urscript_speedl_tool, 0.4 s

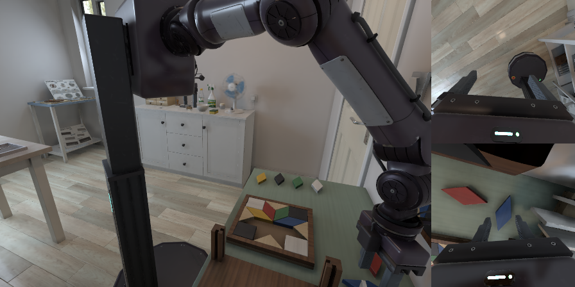R 323 395 306, -1 100 0, -7 0 -100, 51. L -148 197 1221, 0 100 0, 54 0 -84, 110. Base. Camera 442, 0 34 94, 100 -1 0

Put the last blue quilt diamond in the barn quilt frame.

speedl(in_tool([0.002, 0.002, 0.058, 0.00, 0.03, -0.02]), a=5) # right
rq_move(136) # right
speedl(in_tool([0.000, 0.000, 0.000, 0.00, 0.00, 0.00]), a=5) # left
rq_move(0) # left
set_base([0.000, 0.000, 0.000])
